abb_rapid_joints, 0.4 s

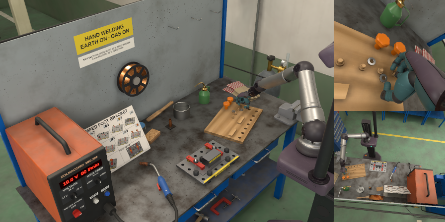R joints 46 63 29 74 -15 15 -24, 660 -265 41, 0 0 -100, 100 -4 0, 19, tips 17 23 106, 17 71 108, 6 43 74, -10 40 66, -21 39 60. Torso joints 746. Base. Camera -437 1335 1332, 63 -54 -57, -67 -74 -5
MoveAbsJ [46.4,63.4,28.8,73.6,-15.5,15.4,-23.5], vmax, fine, tool0;
g_MoveTo 18.8;
Set_thumb [17.0,23.2,105.9];
Set_index [16.8,70.7,107.5];
Set_middle [6.5,43.4,74.5];
Set_ring [-9.9,39.9,65.8];
Set_little [-21.1,39.3,59.5];
Set_torso [745.6];
Set_base [0.0,0.0,0.0];

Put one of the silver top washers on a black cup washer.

MoveAbsJ [46.1,66.1,28.3,72.8,-15.8,13.4,-24.1], vmax, fine, tool0;
g_MoveTo 19.4;
Set_thumb [16.9,23.1,105.9];
Set_index [16.7,70.6,107.5];
Set_middle [6.5,43.4,73.7];
Set_ring [-9.9,39.9,65.9];
Set_little [-21.5,39.3,59.2];
